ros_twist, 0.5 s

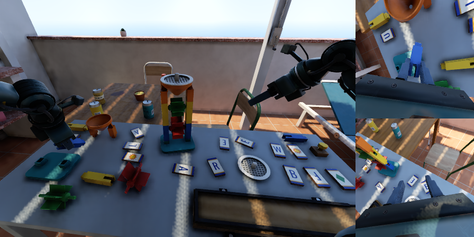R 492 -374 225, 60 29 -75, 44 -90 0, 54. L 547 258 108, 34 15 -93, -73 -58 -37, 25. Base. Head -12 34. Camera 116 -19 443, 81 -18 -55, -22 -98 0

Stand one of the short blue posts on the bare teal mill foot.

right_twist: {linear: {x: 0.000, y: 0.000, z: 0.000}, angular: {x: 0.00, y: 0.00, z: 0.00}}
right_gripper: {position: 0.054}
left_twist: {linear: {x: 0.014, y: 0.099, z: 0.033}, angular: {x: 0.74, y: 0.44, z: -0.65}}
left_gripper: {position: 0.000}
cmd_vel: {linear: {x: 0.000, y: 0.000}, angular: {z: 0.000}}
head: {pan: 0.00, tilt: 0.00}
